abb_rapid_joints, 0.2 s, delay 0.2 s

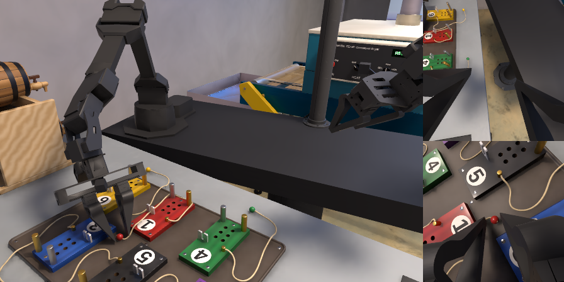R joints 22 34 83 30 45 122, 551 -191 13, 20 47 -86, 89 -46 -4, 22. L joints 38 3 98 37 70 86, 312 128 181, -20 -56 -80, -87 49 -12, 66. Camera 884 157 394, -81 -41 -42, -45 89 0
T_ROB_R: MoveAbsJ [22.2,33.9,82.5,30.4,44.8,121.8], vmax, fine, tool0;
T_ROB_R: g_MoveTo 22.2;
T_ROB_L: MoveAbsJ [37.7,3.3,97.9,37.3,70.4,85.8], vmax, fine, tool0;
T_ROB_L: g_MoveTo 66.0;

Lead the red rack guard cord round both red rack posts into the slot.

T_ROB_R: MoveAbsJ [18.0,24.4,90.7,43.3,44.4,108.9], vmax, fine, tool0;
T_ROB_R: g_MoveTo 21.9;
